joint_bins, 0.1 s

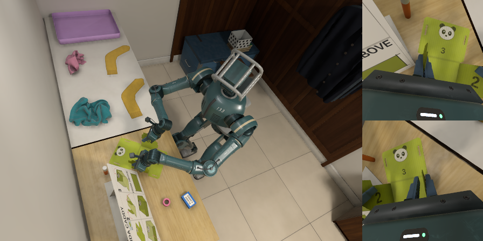R joints 71 16 -71 96 -140 109 113, 531 -72 82, 46 -25 -85, -71 -68 -18, 16. L joints 76 16 -65 61 -108 72 -7, 656 50 84, 34 -36 -87, -72 -69 0, 1. Torso joints 285. Base. Camera 866 494 1300, -42 -39 -82, -84 52 18

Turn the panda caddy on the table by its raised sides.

135 133 123 137 137 126 132 117 128 128 128 128 128 128 128 0 128 128 128 128
